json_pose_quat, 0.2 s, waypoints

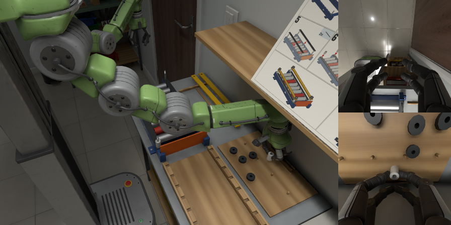R 664 -375 57, 23 0 -97, 0 100 0, 14, tips 18 -15 146, 18 15 146, -18 5 143, -18 -7 143. L 434 492 151, 0 0 -100, 100 -1 0, 31, tips 18 23 147, 18 -23 147, -18 -23 147, -18 23 147. Base. Camera 118 -758 799, 25 69 -68, 92 -39 -5
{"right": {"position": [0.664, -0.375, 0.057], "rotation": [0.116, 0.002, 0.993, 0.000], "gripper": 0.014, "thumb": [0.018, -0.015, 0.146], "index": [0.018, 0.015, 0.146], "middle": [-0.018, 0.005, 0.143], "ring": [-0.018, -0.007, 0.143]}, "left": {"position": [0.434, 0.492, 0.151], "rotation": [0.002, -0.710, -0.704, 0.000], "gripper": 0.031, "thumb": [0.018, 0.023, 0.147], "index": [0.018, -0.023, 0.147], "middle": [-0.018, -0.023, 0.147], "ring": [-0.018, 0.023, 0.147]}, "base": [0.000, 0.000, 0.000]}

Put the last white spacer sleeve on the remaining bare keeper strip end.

{"right": {"position": [0.649, -0.330, 0.067], "rotation": [0.122, 0.002, 0.993, 0.001], "gripper": 0.000, "thumb": [0.018, -0.004, 0.142], "index": [0.018, -0.003, 0.139], "middle": [-0.018, -0.003, 0.139], "ring": [-0.018, 0.001, 0.140]}, "left": {"thumb": [0.018, 0.024, 0.147]}}
